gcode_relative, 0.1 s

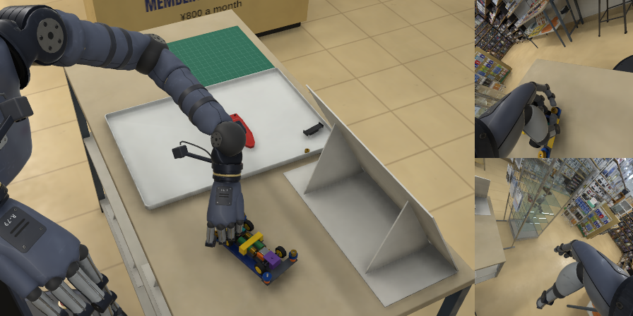R 472 -189 468, 0 0 -100, 100 0 0, 96, tips 15 -12 123, 21 106 124, 4 106 125, -13 107 122, -28 104 102. L 433 247 33, 0 0 -100, -35 94 0, 5, tips 14 -33 106, 23 -61 107, 7 -44 74, -10 -41 66, -22 -40 59. Base. Camera 789 -417 1010, -30 65 -70, 91 42 0

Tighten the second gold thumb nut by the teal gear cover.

T2 G91 G1 X0.0 Y0.0 Z0.0 A0.0 B0.0 C0.0 S5.0
T2 M100 (thumb) -0.1 -1.7 -0.4
T2 M100 (index) 0.0 2.2 -0.4
